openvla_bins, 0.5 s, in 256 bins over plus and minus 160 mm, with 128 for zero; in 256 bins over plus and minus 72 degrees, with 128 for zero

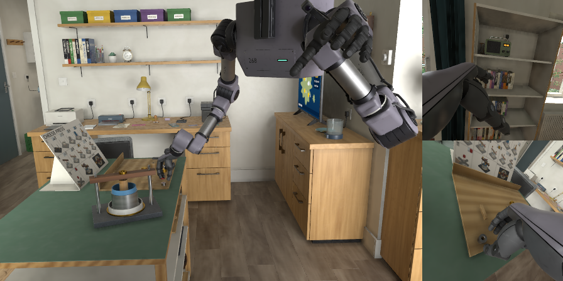R -215 169 1664, -3 98 19, -71 -16 68, 31, tips 15 24 124, 23 70 125, 5 70 125, -11 40 66, -27 37 60. L 161 -135 567, -65 70 -30, -23 20 95, 96, tips 15 12 123, 26 -105 124, 5 -106 125, -16 -106 122, -40 -102 103. Base. Camera 607, -2 -97 -24

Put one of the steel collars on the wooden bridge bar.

124 145 127 128 128 128 31 128 135 128 128 120 128 128 120 128 128 128 128 128 128 128 128 128 128 128 128 128 255 128 128 128 128 128 128 128 128 128 128 128 128 128 128 128 128 128 128
